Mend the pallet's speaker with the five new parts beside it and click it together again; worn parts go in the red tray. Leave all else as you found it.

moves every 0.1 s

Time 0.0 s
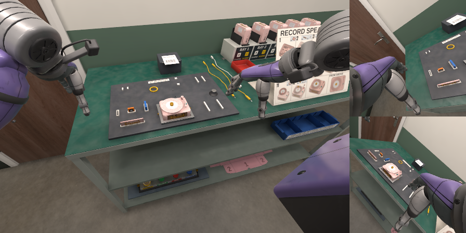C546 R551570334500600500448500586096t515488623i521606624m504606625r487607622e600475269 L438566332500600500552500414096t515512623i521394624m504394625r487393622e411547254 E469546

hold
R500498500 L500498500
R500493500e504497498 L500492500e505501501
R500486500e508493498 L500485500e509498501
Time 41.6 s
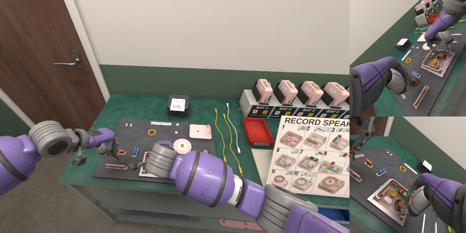C545 R489637326500600500498500600019t515523624i515570625m506544575r490540566e560593272 L441623328500600501448501415000t515459624i523447625m506446625r490458556e385565248 E505545

R501517501 L485496503
R501507500
hold
hold
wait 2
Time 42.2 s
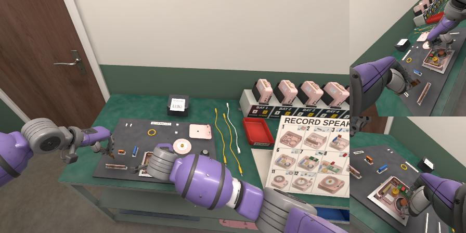C545 R489640326500600500498500600019t515523624i515570625m506544575r490540566e559594271 L438622328500600501446500416000t515459624i523447625m506446625r490458556e383561248 E505545

R500504500
R500508500
R500510500
R500508501
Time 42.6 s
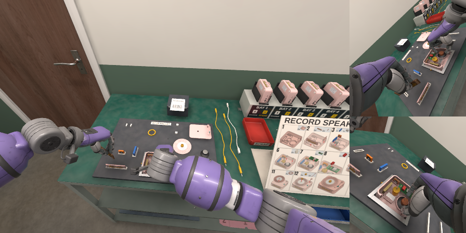C545 R489643326500600500498500600019t515523624i515570625m506544575r490540566e559595270 L438622328500600501446500416000t515459624i523447625m506446625r490458556e383561248 E505545

R500506500
R500504500
hold
hold
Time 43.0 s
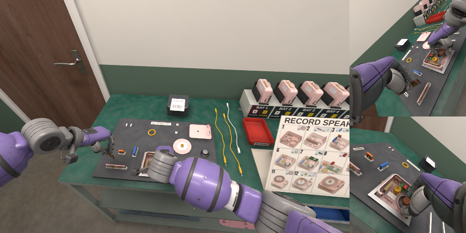C545 R489645326500600500498500600019t516524624i515570625m506544575r490540566e559595270 L438622328500600501446500416000t515459624i523447625m506446625r490458556e383561248 E505545

Rt499499500
hold
Rt499502500i500497500
Rt500504500i500495500
Ri500495500
Rt499504500i500495500
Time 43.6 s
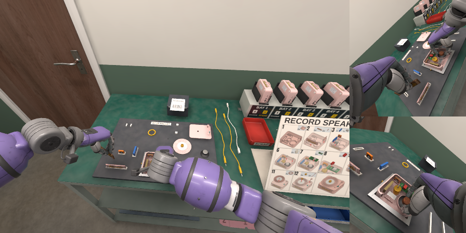C545 R489645326500600500498500600013t516527624i515566626m506543575r490540566e559595270 L438622328500600501446500416000t515459624i523447625m506446625r490458556e383561248 E505545

Rt499503500i500495500
Rt499503500i500494500
Rt500499500i500498500
Rt501506499i501493498m500500499r500500499
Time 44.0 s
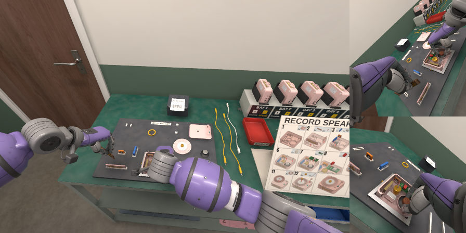C545 R489645326500600500498500600010t515528624i515563626m506543575r490540566e559595270 L438622328500600501446500416000t515459624i523447625m506446625r490458556e383561248 E505545

Rt501513496i502487495m500500497r500500497
Rt502518495i503484494
Rm500500497r500500497
R500498500t501517495i502484494m500500497r500500497
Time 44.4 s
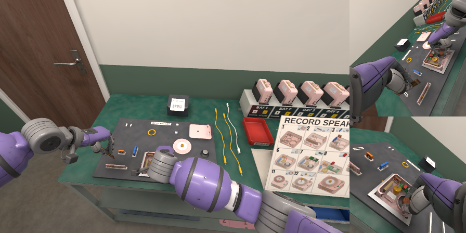C545 R489645326500600500498500600008t515530624i516561625m506544572r490540563e559595270 L438622328500600501446500416000t515459624i523447625m506446625r490458556e383561248 E505545

R500496500m500500497
R500493500m500500497r500500497
R500490500
R500486500m500500497r500501497
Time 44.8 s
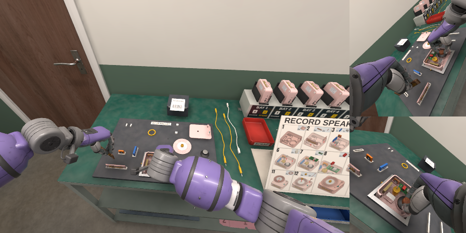C545 R489642326500600500498500600008t515530624i515561625m506544568r490541559e559595270 L438622328500600501446500416000t515459624i523447625m506446625r490458556e383561248 E505545

R500482500e503495507
R500480500m500500497r500501498
R500480500
R500487500m500501497r500501499
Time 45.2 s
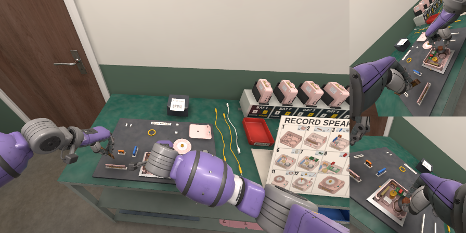C545 R489635326500600500498500600008t515530624i515561625m507544565r490542557e560593272 L438622328500600501446500416000t515459624i523447625m506446625r490458556e383561248 E505545

R500494500
hold
hold
B500500504
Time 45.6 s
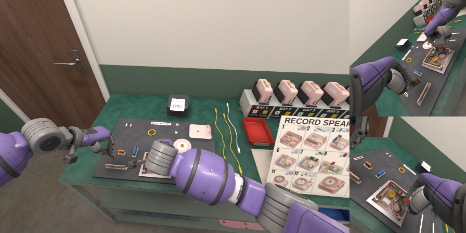C545 R489633326500600500498500600009t515530624i515561625m507545563r490543556e560593273 L438622328500600501446500416000t515459624i523447625m506446625r490458556e383561248 E505545

B499501514
B499501529
B498502545
B498502558
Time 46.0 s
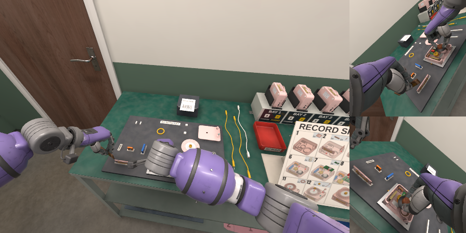C545 R489633326500600500498500600009t515530624i515561625m507545563r490543556e561593272 L438622328500600501446500416000t515459624i523447625m506446625r490458556e384561250 E505545

B497503568
B497503575
B497503577
B497503575
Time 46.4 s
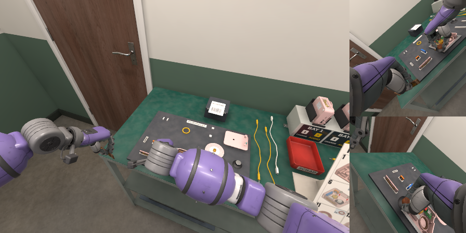C545 R489633326500600500498500600009t515530624i515561625m507545563r490543556e561593271 L438622328500600501446500416000t515459624i523447625m506446625r490458556e384561251 E505545

B497503569
B497502563
B498502551
B499501538
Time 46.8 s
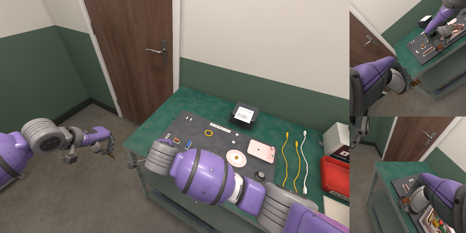C545 R489633326500600500498500600008t515530624i515561625m507545563r490543556e561593272 L438622328500600501446501416000t515459624i523447625m506446625r490458556e383561250 E505545

B499501521
hold
hold
hold
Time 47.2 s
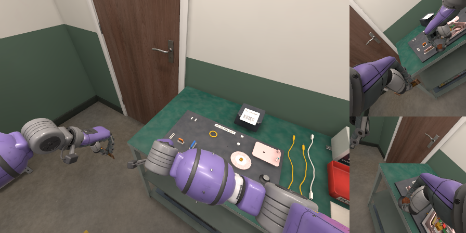C545 R489633326500600500498500600008t515530624i515561625m507545563r490543556e560593273 L438622328500600501446500416000t515459624i523447625m506446625r490458556e383561248 E505545

hold
hold
hold
R514491498
R530481496
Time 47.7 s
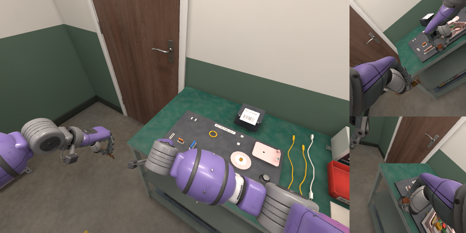C545 R491632325500600500498500600008t515530624i515561625m507545563r490543556e562593272 L438622328500600501446500416000t515459624i523447625m506446625r490458556e383561248 E505545

R545473494
R553473490500502500500e547490491
R560479482501511498500e546493483
R561489475502520497500e536498476
